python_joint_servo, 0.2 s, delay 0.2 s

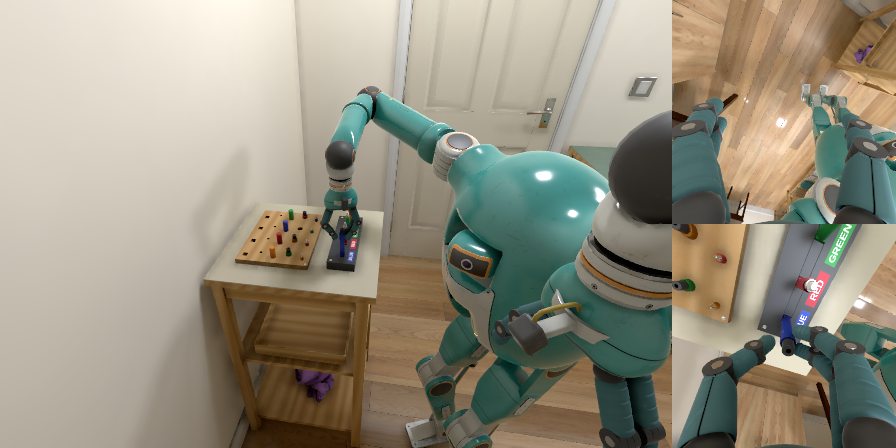R joints 97 92 -79 134 -81 79 61, 347 -274 959, -1 0 -100, -100 -1 1, 18, tips 0 -18 146, 12 17 147, -12 17 146. L joints 28 127 15 106 -47 103 -60, 317 371 1203, 0 0 -100, 0 -100 0, 126, tips 0 75 145, 12 -74 147, -12 -74 147. Torso joints 457. Base. Camera 562 499 1525, -21 -81 -55, -97 26 -1
right.servo_j([1.686, 1.608, -1.376, 2.330, -1.407, 1.384, 1.073])
right.gripper.move(0.018)
right.move_thumb(0.000, -0.018, 0.146)
right.move_index(0.012, 0.017, 0.147)
right.move_middle(-0.012, 0.017, 0.146)
left.servo_j([0.482, 2.208, 0.263, 1.850, -0.815, 1.798, -1.040])
left.gripper.move(0.126)
left.move_thumb(0.000, 0.075, 0.145)
left.move_index(0.012, -0.074, 0.147)
left.move_middle(-0.012, -0.074, 0.147)
torso.move(0.457)
base.move(0.000, 0.000, 0.000)

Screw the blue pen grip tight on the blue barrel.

right.servo_j([1.671, 1.599, -1.357, 2.339, -1.413, 1.395, 0.213])
right.gripper.move(0.019)
left.servo_j([0.480, 2.208, 0.263, 1.850, -0.815, 1.796, -1.041])
